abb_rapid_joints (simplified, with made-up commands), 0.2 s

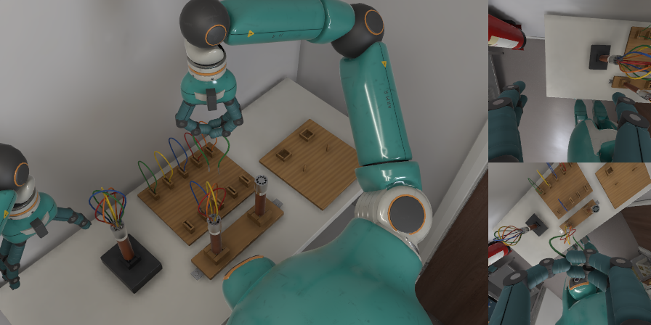R joints 129 62 -69 99 -51 107 21, 355 -114 452, -1 3 -100, -59 -81 -1, 0, tips 0 -7 129, 12 4 130, -12 3 130. L joints 113 71 -71 102 -67 102 -31, 430 209 352, 2 1 -100, 0 -100 -1, 126, tips 0 75 145, 12 -74 147, -12 -74 147. Torso joints 472. Base. Camera -105 275 1155, 42 -43 -80, -72 -70 0
T_ROB_R: MoveAbsJ [129.1,61.7,-68.8,99.2,-51.4,107.1,20.8], v10, fine, tool0;
T_ROB_R: g_MoveTo 0.0;
T_ROB_R: Set_thumb [0.0,-7.3,128.7];
T_ROB_R: Set_index [11.5,3.7,130.1];
T_ROB_R: Set_middle [-11.5,2.7,129.6];
T_ROB_L: MoveAbsJ [113.2,71.3,-71.1,102.5,-66.8,102.1,-30.7], v10, fine, tool0;
T_ROB_L: g_MoveTo 126.1;
T_ROB_L: Set_thumb [0.0,75.1,145.4];
T_ROB_L: Set_index [11.5,-74.0,146.6];
T_ROB_L: Set_middle [-11.5,-74.0,146.6];
Set_torso [472.1];
Set_base [0.0,0.0,0.0];

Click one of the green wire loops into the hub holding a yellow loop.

T_ROB_R: MoveAbsJ [129.0,60.3,-68.0,100.4,-50.6,106.0,20.6], v100, fine, tool0;
T_ROB_R: Set_thumb [0.0,-5.7,127.6];
T_ROB_R: Set_index [11.5,2.1,129.2];
T_ROB_R: Set_middle [-11.5,1.5,128.9];
Set_base [-0.1,-0.2,0.0];
